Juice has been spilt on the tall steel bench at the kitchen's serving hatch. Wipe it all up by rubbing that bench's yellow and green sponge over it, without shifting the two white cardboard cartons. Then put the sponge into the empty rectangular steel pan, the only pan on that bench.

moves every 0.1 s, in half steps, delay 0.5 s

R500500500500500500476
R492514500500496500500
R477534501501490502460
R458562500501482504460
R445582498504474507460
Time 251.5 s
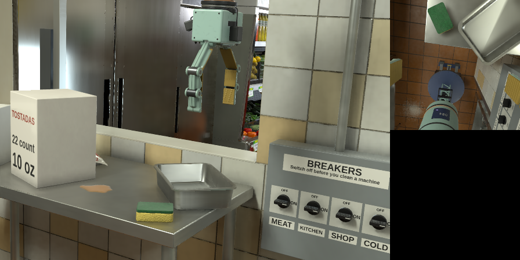C512 R514552569500600500549500587176e613445507

R437594499505470509460
R437596499503470510466
R435598501501470510500
R437600501501470510500
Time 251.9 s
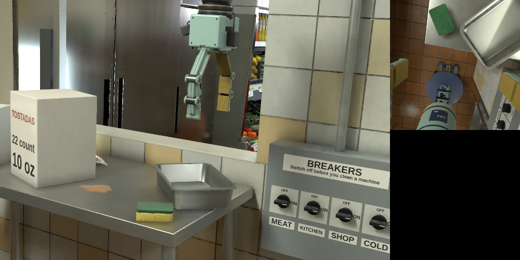C512 R510559569499600500542500591146e609447509

R439598500502470512500
R441598499502470512500
R450586501502474512500
R462568499501480510500
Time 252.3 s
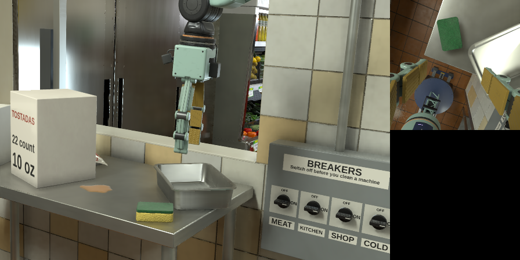C512 R497580569495600501521500598098e596451515

R481540500502488508500
R492514500
hold
hold
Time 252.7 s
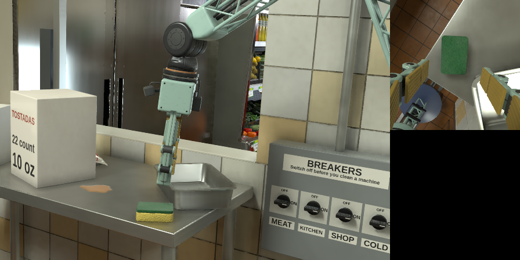C512 R484600568490599499500501600098e583456521

R500504500
R499520496
R496536495
R496548495
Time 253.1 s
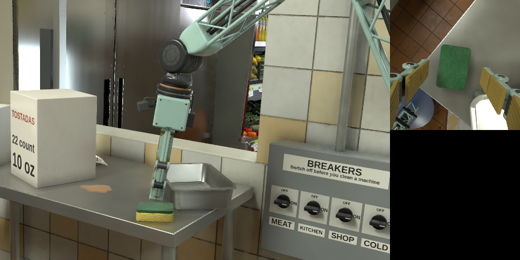C512 R482605568487599500495500600098e581458522

R499550498500502500487
R500538500
R500526500500500500460
R500514500500500500460
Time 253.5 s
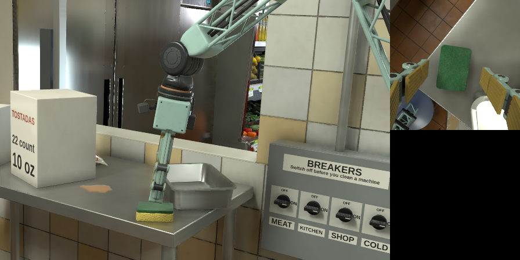C512 R481609568486599500495500600098e579459522

R500506500501500502473
hold
hold
R500502500500500500496
